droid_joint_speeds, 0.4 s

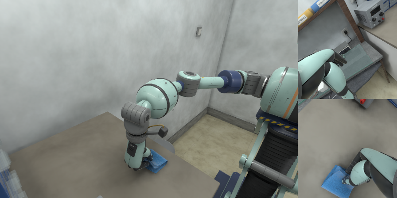R joints 97 33 -97 43 96 -95 10, 624 -356 915, -66 -1 -75, 75 -1 -66, 0, tips 15 38 126, 18 52 126, 6 45 63, -10 44 55. L joints 128 38 -104 119 83 -78 82, 498 100 1058, 0 0 -100, -100 0 0, 96, tips 15 12 123, 21 -106 124, 4 -106 125, -13 -107 122. Torso joints 307. Camera 937 -98 1374, -67 -58 -46, -67 74 4

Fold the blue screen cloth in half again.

[0.00, 0.00, 0.00, 0.02, 0.00, 0.00, 0.01, 1.00, 0.000, 0.000, 0.000, 0.000, 0.000, 0.000, 0.000, 0.000, 0.000, 0.000, 0.000, 0.000, 0.00, 0.00, 0.00, 0.00, 0.00, 0.00, 0.00, 0.00, 0.000, 0.000, 0.000, 0.000, 0.000, 0.000, 0.000, 0.000, 0.000, 0.000, 0.000, 0.000, 0.000]
